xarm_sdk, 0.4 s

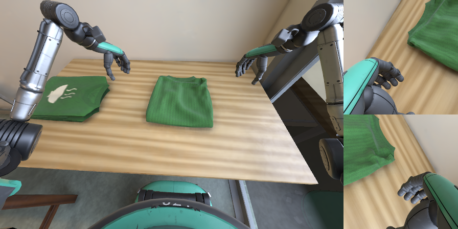R 555 -278 948, -13 -8 -99, 86 49 -15, 58, tips 15 11 125, 21 83 125, 4 83 125, -12 84 122, -27 86 109. L 555 246 950, -13 7 -99, -86 48 14, 57, tips 15 -11 124, 21 -83 125, 4 -83 126, -12 -83 122, -27 -86 110. Base. Head 3 46. Camera 149 4 1248, 57 4 -82, 5 -100 -1
right.set_servo_cartesian([555.0, -278.4, 948.0, -171.4, 0.0, 120.0])
right.set_gripper_position(509)
right.move_thumb(15.2, 10.7, 124.6)
right.move_index(20.9, 83.2, 125.3)
right.move_middle(4.1, 83.2, 124.7)
right.move_ring(-12.4, 83.7, 121.8)
right.move_little(-27.5, 85.5, 109.1)
left.set_servo_cartesian([555.0, 246.1, 950.1, 171.7, -0.3, -119.2])
left.set_gripper_position(508)
left.move_thumb(15.0, -10.6, 124.2)
left.move_index(20.6, -83.3, 125.2)
left.move_middle(4.1, -82.7, 125.5)
left.move_ring(-12.4, -83.2, 121.6)
left.move_little(-27.5, -85.8, 109.6)
base.move(0.0, 0.0, 0.0)
head.move(2.9, 45.7)

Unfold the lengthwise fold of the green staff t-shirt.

right.set_servo_cartesian([559.6, -273.3, 947.2, -171.3, 0.0, 119.0])
right.set_gripper_position(462)
right.move_thumb(15.2, 14.7, 124.6)
right.move_index(20.9, 81.2, 125.3)
right.move_middle(4.1, 82.2, 125.7)
right.move_ring(-12.4, 80.7, 121.8)
right.move_little(-27.5, 82.5, 109.1)
left.set_servo_cartesian([561.5, 239.6, 950.7, 171.9, -0.8, -118.6])
left.set_gripper_position(445)
left.move_thumb(15.0, -16.6, 124.2)
left.move_index(20.6, -80.3, 125.2)
left.move_middle(4.1, -80.7, 125.5)
left.move_ring(-12.4, -81.2, 121.6)
left.move_little(-27.5, -82.8, 109.6)
